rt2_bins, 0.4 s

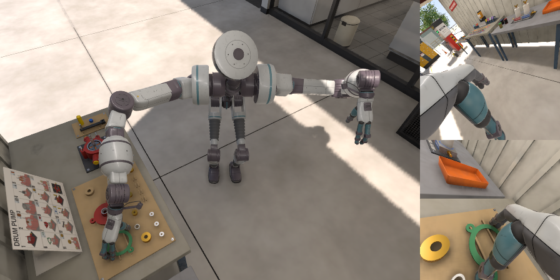R 940 -562 18, 2 -2 -100, 93 -38 2, 119, tips 21 -14 152, 33 128 154, 9 131 154. L 507 569 259, 0 0 -100, -100 0 0, 119, tips 21 14 152, 30 -130 154, 6 -130 154. Base. Camera 1401 -158 1230, -66 1 -75, 2 100 0

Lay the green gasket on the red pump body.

0 128 128 128 128 128 128 10 128 135 129 128 124 128 128 125 128 128 128 128 128 128 128 0 128 128 128 128 128 128 128 128 128 128 128 128
